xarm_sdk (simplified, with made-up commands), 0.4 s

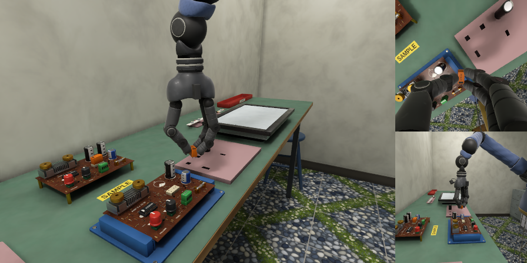R 651 98 105, -1 -1 -100, -47 -88 2, 8, tips 0 -16 176, 15 14 178, -15 15 178. Camera 279 472 311, 65 -69 -31, -73 -69 -1
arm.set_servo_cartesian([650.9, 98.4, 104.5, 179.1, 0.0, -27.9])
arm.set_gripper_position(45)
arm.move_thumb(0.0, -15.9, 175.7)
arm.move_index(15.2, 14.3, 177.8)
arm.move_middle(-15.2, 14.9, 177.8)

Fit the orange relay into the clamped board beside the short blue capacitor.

arm.set_servo_cartesian([630.4, 170.8, 105.1, 178.3, -0.1, -69.5])
arm.set_gripper_position(0)
arm.move_thumb(0.0, 8.9, 163.0)
arm.move_index(15.2, -5.6, 168.9)
arm.move_middle(-15.2, -5.0, 168.9)
